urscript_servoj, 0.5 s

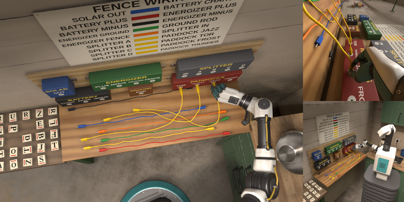R joints 23 55 60 124 -63 -133, 553 -509 104, 86 4 -51, 16 93 34, 1, tips 16 36 124, 17 58 126, 6 45 62, -10 44 55, -22 42 50. Torso joints 429. Base. Camera 287 -89 1293, 25 -10 -96, -37 -93 0
servoj([0.3987, 0.9659, 1.0518, 2.1697, -1.0997, -2.3211])
rq_move(253)
set_thumb([0.016, 0.036, 0.124])
set_index([0.017, 0.058, 0.126])
set_middle([0.006, 0.045, 0.062])
set_ring([-0.010, 0.044, 0.055])
set_little([-0.022, 0.042, 0.050])
set_torso([0.429])
set_base([0.000, 0.000, 0.0000])

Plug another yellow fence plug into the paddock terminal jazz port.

servoj([0.3797, 0.9743, 1.0701, 2.1848, -1.0866, -2.3206])
rq_move(255)
set_thumb([0.015, 0.036, 0.124])
set_index([0.016, 0.059, 0.126])
set_middle([0.007, 0.044, 0.066])
set_ring([-0.010, 0.042, 0.058])
set_little([-0.021, 0.041, 0.053])
set_base([0.000, 0.000, -0.0008])
